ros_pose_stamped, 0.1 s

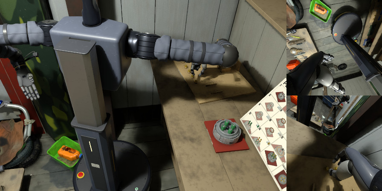R 392 -444 882, 0 0 -100, -7 100 0, 11, tips 15 29 124, 15 65 126, 6 44 74, -10 40 66, -21 39 59. L 11 377 912, -63 -77 -9, -1 -11 99, 96, tips 15 12 123, 21 -106 124, 4 -106 125, -13 -107 122, -28 -104 102. Base. Camera -802 -437 1798, 70 19 -69, 25 -97 -1
right_pose: {position: {x: 0.3918, y: -0.4439, z: 0.8819}, orientation: {x: 0.033, y: -0.999, z: -0.002, w: 0.002}}
right_gripper: {position: 0.0107}
right_thumb: {thumb_x: 0.0151, thumb_y: 0.0286, thumb_z: 0.1241}
right_index: {index_x: 0.0151, index_y: 0.0651, index_z: 0.1257}
right_middle: {middle_x: 0.0063, middle_y: 0.0435, middle_z: 0.0745}
right_ring: {ring_x: -0.0101, ring_y: 0.0404, ring_z: 0.0664}
right_little: {little_x: -0.0211, little_y: 0.0390, little_z: 0.0594}
left_pose: {position: {x: 0.0110, y: 0.3765, z: 0.9118}, orientation: {x: 0.703, y: -0.226, z: -0.243, w: 0.629}}
left_gripper: {position: 0.0960}
left_thumb: {thumb_x: 0.0151, thumb_y: 0.0120, thumb_z: 0.1231}
left_index: {index_x: 0.0211, index_y: -0.1057, index_z: 0.1242}
left_middle: {middle_x: 0.0040, middle_y: -0.1062, middle_z: 0.1253}
left_ring: {ring_x: -0.0125, ring_y: -0.1069, ring_z: 0.1215}
left_little: {little_x: -0.0281, little_y: -0.1044, little_z: 0.1022}
base: {forward: 0.0000, left: 0.0000, turn_left: 0.000}

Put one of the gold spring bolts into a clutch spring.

right_pose: {position: {x: 0.3921, y: -0.4449, z: 0.8738}, orientation: {x: 0.033, y: -0.999, z: -0.002, w: 0.001}}
right_gripper: {position: 0.0108}
right_thumb: {thumb_x: 0.0149, thumb_y: 0.0289, thumb_z: 0.1244}
right_index: {index_x: 0.0148, index_y: 0.0652, index_z: 0.1257}
right_middle: {middle_x: 0.0063, middle_y: 0.0433, middle_z: 0.0738}
right_ring: {ring_x: -0.0102, ring_y: 0.0404, ring_z: 0.0667}
right_little: {little_x: -0.0207, little_y: 0.0390, little_z: 0.0594}
left_pose: {position: {x: 0.0111, y: 0.3765, z: 0.9118}, orientation: {x: 0.703, y: -0.226, z: -0.244, w: 0.629}}
base: {forward: 0.0001, left: 0.0000, turn_left: 0.000}
